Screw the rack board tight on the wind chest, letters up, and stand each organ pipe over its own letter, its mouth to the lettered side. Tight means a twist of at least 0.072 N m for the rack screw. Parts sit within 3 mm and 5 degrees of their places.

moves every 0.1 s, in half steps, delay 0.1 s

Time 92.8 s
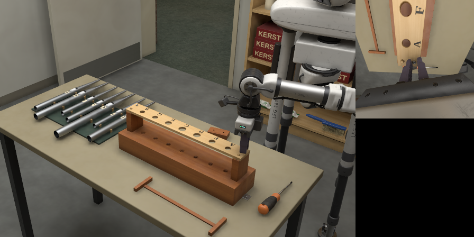C531 R556696525501600500516500599015e644646513

R500502500500380500500e501504498
R501502498500380500500e503502499
R500502500500380500500e501506498
R500502500500380500500e501496503
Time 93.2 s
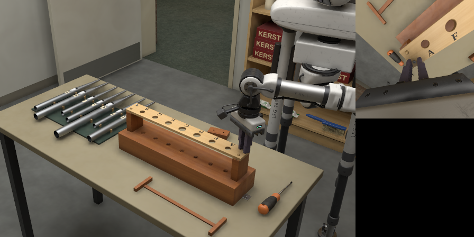C531 R556696525501600500435501576015e644647513

R499502502500380500500e500498500
R500502500500378500500e501502498
R500502500500380500500e500500500
R500502500500380500500e501506498
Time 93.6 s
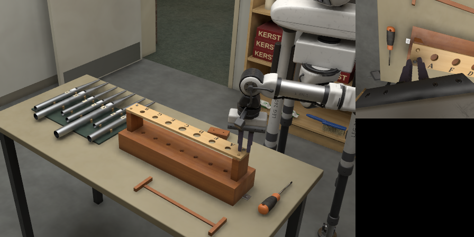C531 R556696525501600500400501498015e644646513

R498502499500380500500e501494503
R498502499500380500500
R500502500500402500485
R499502502500446500500
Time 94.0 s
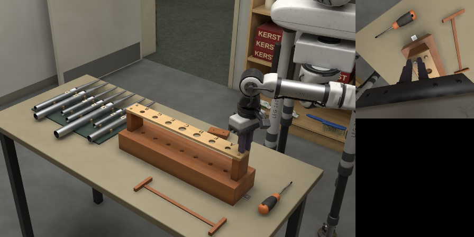C531 R556696525501600500436500423015e645641516

hold
hold
hold
hold
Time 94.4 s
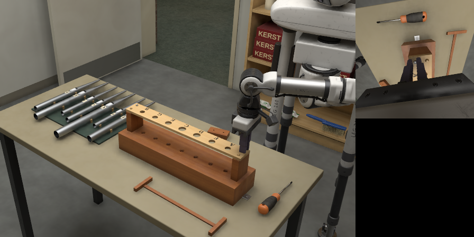C531 R556696525501600500447500415008e645640516

R501502503500524500500e499518491
R501502503500568500500
R501502503500606500500
R501502503500620500500
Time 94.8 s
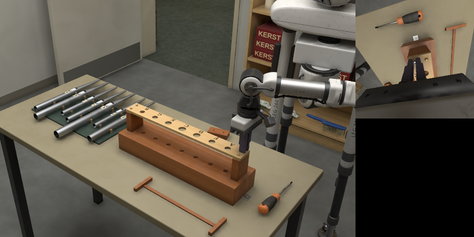C531 R556696525501600500424500435008e644646514

R501502503500622500500e492556477
R501502503500622500500
R501502503501624498500e494528489
R501502503501624498500e498514495
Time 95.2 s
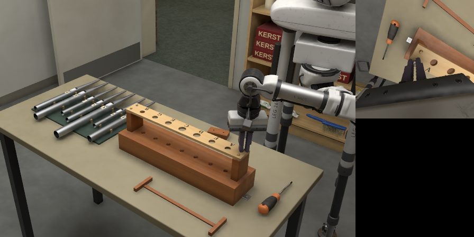C531 R556696525500600499401500516008e642654510

R501502503500622500500e502500501
R503502503500622500500e503506499
R503502503501622498500e500500500
R504502502501624498500e501506498
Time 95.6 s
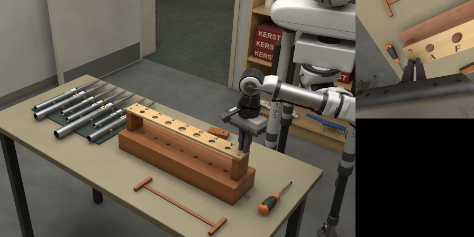C531 R556696525500600499448501586008e642655510

R503502503501624498500e502498501
R502502501501622498500e501506498
R502502501500622500500e502498501
R502502501500622500500e501506498
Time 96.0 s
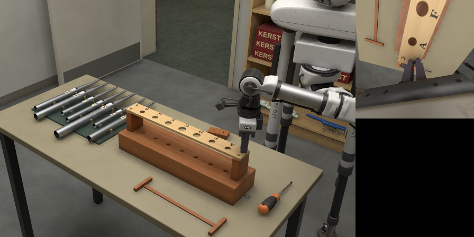C531 R556696525500600500532500595008e642655510

R502502501500622500500e502498501
R502502501500624500500e500502500
R502502501500624500500e502498501
R502502501500622500500e496506498
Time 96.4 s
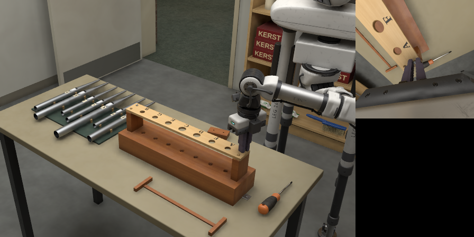C531 R556696525500600500593500536008e642655510

R502502501500622500500e500500500
R502502501500622500500e498504499
R502502501498622499500e502498501
R502502501500622500500e498504499
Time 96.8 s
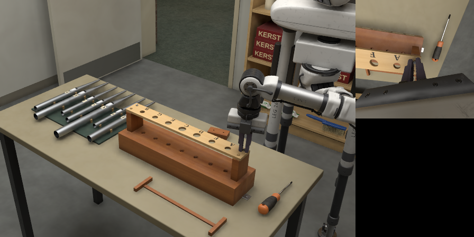C531 R556696525500600500588500452008e642655510

R502502501500622500500e493516495
R502502501500624500500e499508497
R502502501500602500500
R502502501500554500500
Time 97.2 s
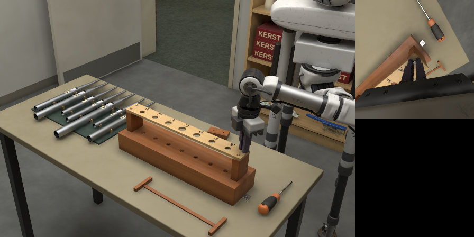C531 R556696525501600500530500404008e642656509

hold
R501502503500504500500
hold
hold
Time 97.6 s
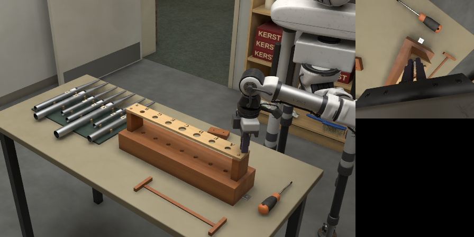C531 R556696525500600500506500400008e642657509

R500500500500500500500
hold
hold
hold
R500500500500500500510
R500500500500500500507
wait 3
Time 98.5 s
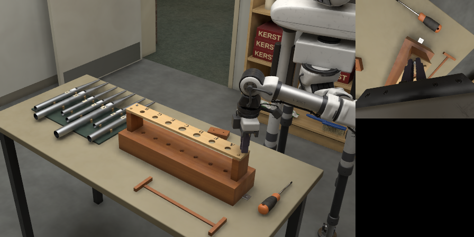C531 R556696525500600500506500400015e642657509

hold
R500500500500486500500
R502502501501442498500
R501502503501402498500
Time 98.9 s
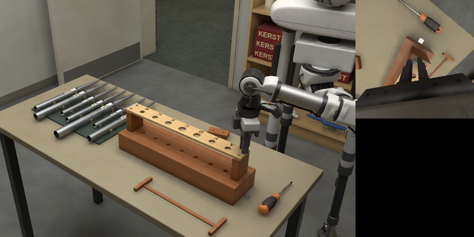C531 R556696525501600500523500403015e642656510

R499502502500384500500
R498502499500380500500
R500502500500380500500
R500502500500380500500e507480509
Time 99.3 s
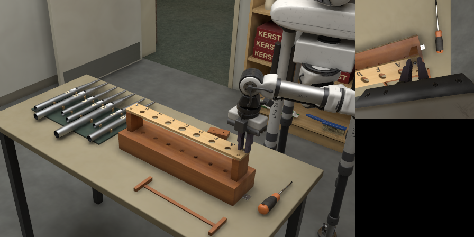C531 R556696525501600500583499444015e643649512

R501502498500380500500e503504499
R499502497500380500500e501502498
R499502497500380500500e499506497
R501502498500380500500e503494503
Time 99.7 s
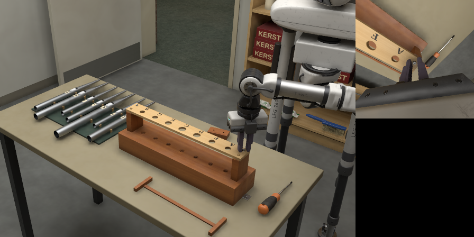C531 R556696525501600500593499538015e644646513

R501502498500380500500e502500501
R502502501500380500500e502498501
R499502502500380500500e499506497
R499502502500380500500e499506497
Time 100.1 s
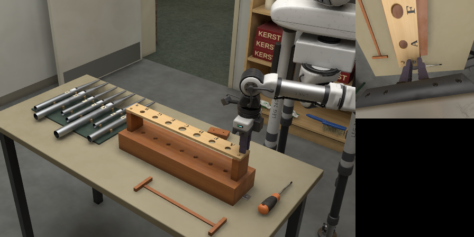C531 R556696525501600500530500595015e644646513

R499502502500380500500e498502499
R500502500500380500500e499506497
R498502499500380500500e501494503
R498502499500380500500e500500500
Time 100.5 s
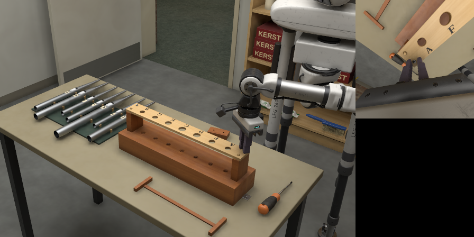C531 R556696525501600500447500585015e644646513

R500502500500380500500e501496503
R500502500500380500500e501504498
R500502500500380500500e501502498
R500502500500380500500e501504498
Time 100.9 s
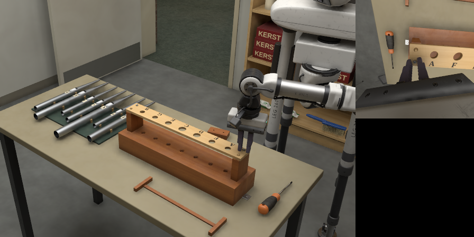C531 R556696525501600500401501514015e644646513

R500502500500380500500e501506498
R499502502500380500500e500498500
R499502502500380500500
R499502502500394500485
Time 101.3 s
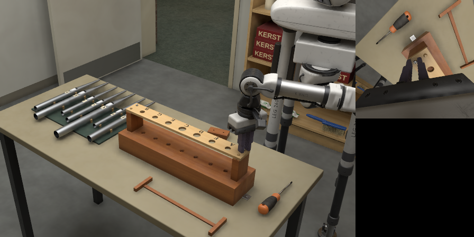C531 R556696525501600500426501433015e644644514

R498502499500438500500
R498502499502478501500
hold
hold
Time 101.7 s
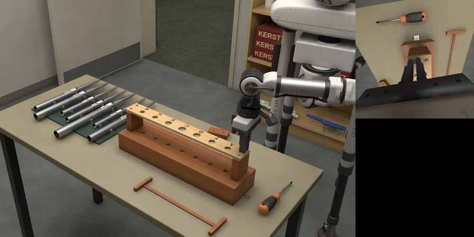C531 R556696525500600500447500415008e645640516

hold
R501502503500516500500e498514495
R501502503500560500500
R501502503500600500500
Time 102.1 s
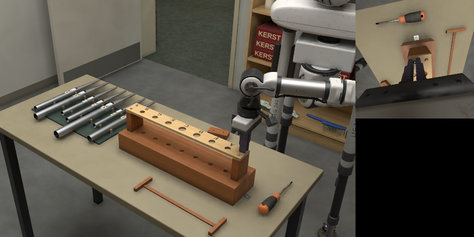C531 R556696525500600500433500425008e645643515

R501502503500618500500
R501502503500622500500e490556476
R501502503500622500500
R501502503500622500500e492532488
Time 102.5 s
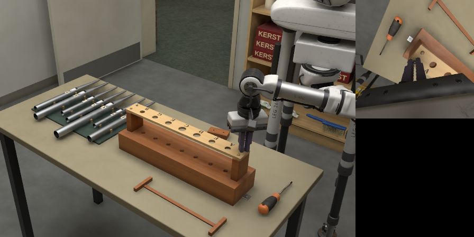C531 R556696525500600500400500501008e643654510

R501502503500622500500e498516495
R502502501500622500500e500502500
R502502501500624500500e500502500
R502502501500624500500e500500500
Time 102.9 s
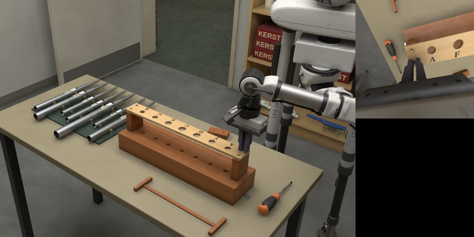C531 R556696525500600500436500577008e642655510

R501502503500622500500e498502499
R501502503500622500500e500500500
R501502503500624500500e498504499
R502502501500624500500e500502500
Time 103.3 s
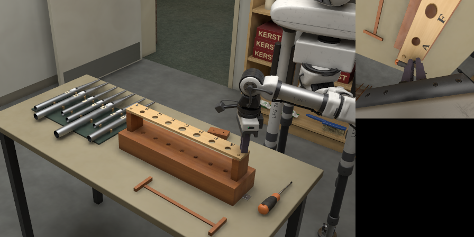C531 R556696525500600500507500600008e642655510

R502502501500622500500e500502500
R501502503500622500500e502500501
R501502503500622500500e500502500
R501502503500624500500e500500500
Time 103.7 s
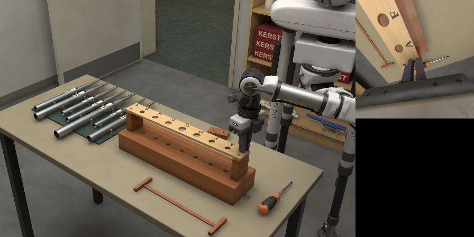C531 R556696525500600500587500550008e642655510

R501502503500624500500e501504498
R501502503500622500500e498502499
R502502501500622500500e500502500
R501502503500622500500e502500501
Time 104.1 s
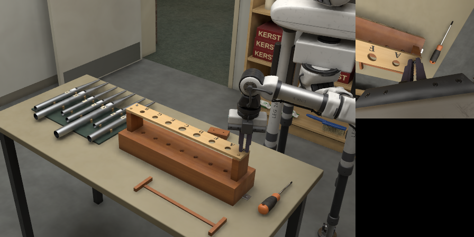C531 R556696525500600500594500466008e642655510

R502502501500622500500e500502500
R502502501500624500500
R502502501500624500500e499508497
R501502503500608500500e500500500
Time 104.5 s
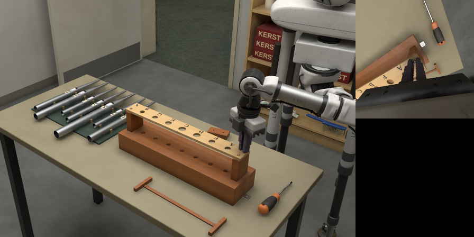C531 R556696525500600500534500406008e642657509

R501502503500564500500
hold
hold
R500500500500500500500
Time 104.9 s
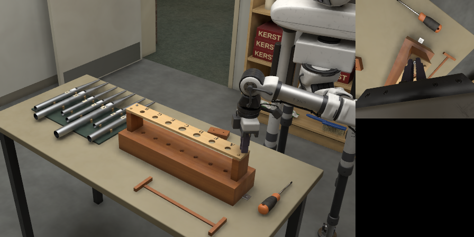C531 R556696525500600500507500400008e642657509

hold
hold
hold
hold
R500500500500500500510
R500500500500500500507
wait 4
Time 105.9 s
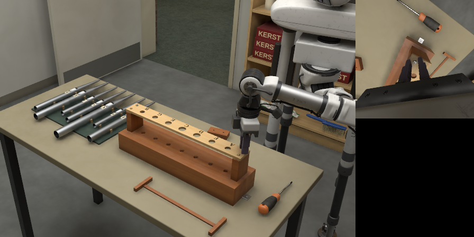C531 R556696525500600500507500400015e642657509

R500500500500476500500
R501502503501430498500
R501502503501396498500
R502502501500384500500
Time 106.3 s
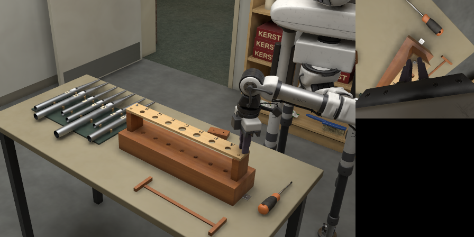C531 R556696525501600500538500408015e643652511

R500502500500382500500
R498502499500382500500e507476509
R498502499500382500500e502488505
R499502497500382500500e503502499
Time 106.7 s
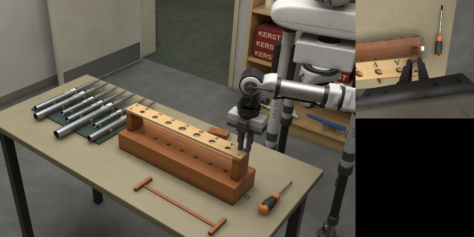C531 R556696526501600500595499468015e644646513

R501502498500380500500e503508497
R501502498500380500500e501504498
R500502500500382500500e502500501
R500502500500382500500e501496503
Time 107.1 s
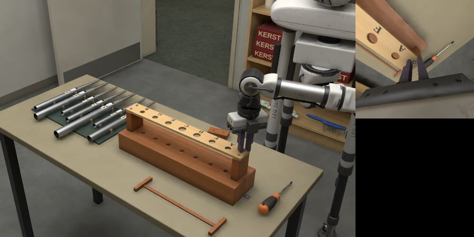C531 R556696525501600500591499542015e644647513

R500502500500382500500e501506498
R500502500500380500500e502496501
R498502499500380500500e500498500
R500502500500382500500e501494503
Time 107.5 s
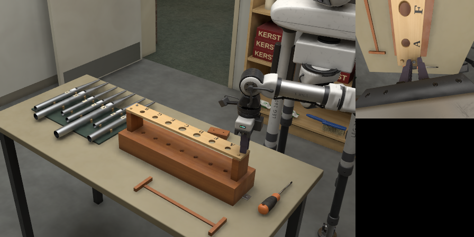C531 R556696525501600500517500599015e644646513

R500502500500382500500e501506498
R502502501500382500500e501506498
R500502500500408500485e499516493
R500502500500452500500
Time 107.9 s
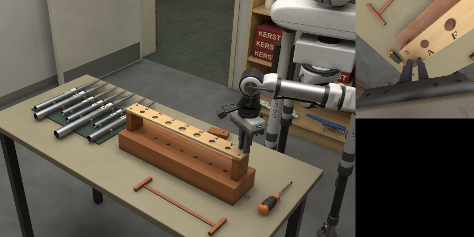C531 R556696525501600500438501578015e644647513

hold
hold
hold
hold
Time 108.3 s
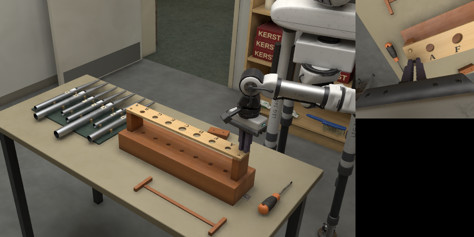C531 R556696525501600500429501570008e644648513

R500502500500526500500
R500502500500572500500
R500502500500606500500
R500502500500620500500
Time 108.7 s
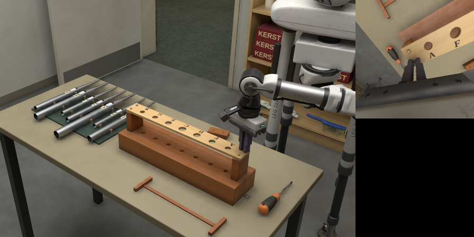C531 R556696525501600500455500589008e643652511

R499502502500622500500e497522492
R499502502500622500500e500500500
R499502502500620500500e502496501
R499502502500620500500e500502500
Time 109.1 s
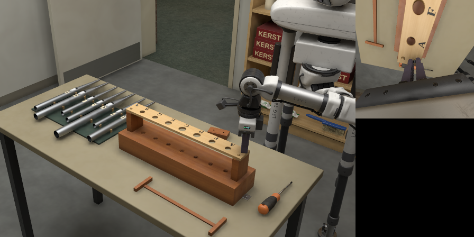C531 R556696525501600500528500596008e642655510

R498502504500622500500e500500500
R500502504500622500500e500502500
R500502504500622500500e500500500
R500502504501622498500e501504498
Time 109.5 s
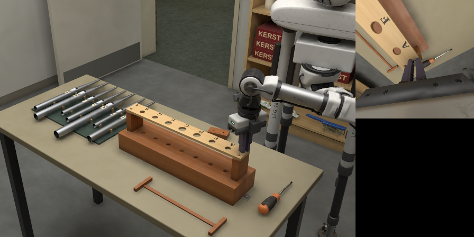C531 R556696525500600499595500532008e643655510

R500502504501622498500e500498500
R502502505501622498500e500500500
R502502505501620498500e504500500
R502502505501620498500e495512496
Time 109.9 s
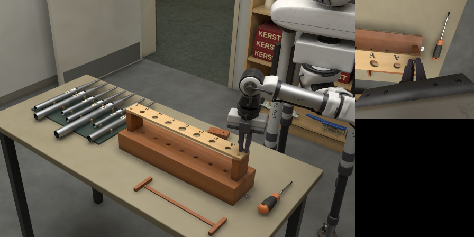C531 R555696525500600499586499449008e642655510

R503502503501622498500e500500500
R505502504501622498500
R505502504501596498500
R504502502501550498500
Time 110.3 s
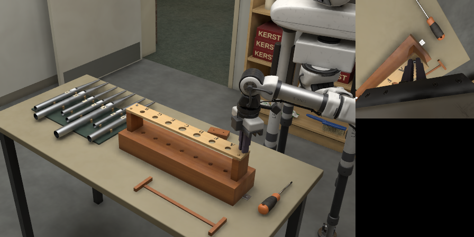C531 R556696525500600499519499402008e642658509

Re500500500
hold
hold
R500500500500500500500
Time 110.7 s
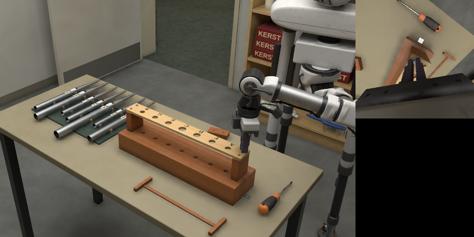C531 R556696525500600500507500400008e642658509

hold
hold
hold
R500500500500500500514
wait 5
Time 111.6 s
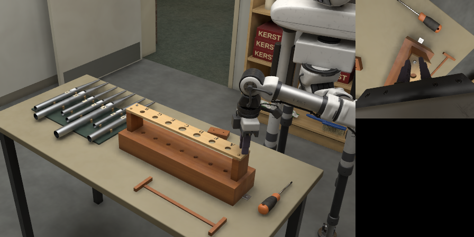C531 R556696525500600500507500400022e642658509

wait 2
R502480501501502498500
R507464499501500498534
R521462485503480497500
R536474471504454495500
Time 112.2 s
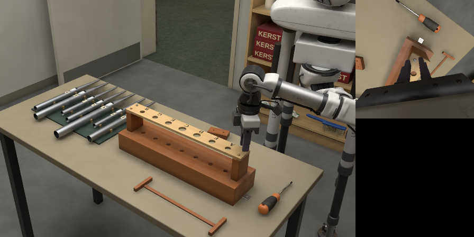C531 R557692525501600500508500400022e643655510

R536492470507434494500
R529506477506424490500
R522514483505420487500
R519514486505418487500
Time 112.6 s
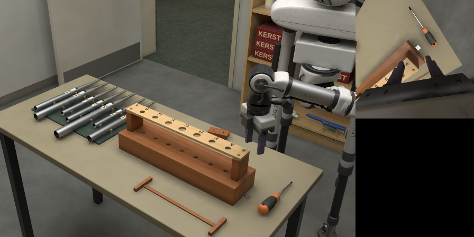C531 R564690519506600506554502416056e648651513

R519512486503418486500e511468515
R518512488502418484500e508464516
R516512487501418483500
R514512486499420482500
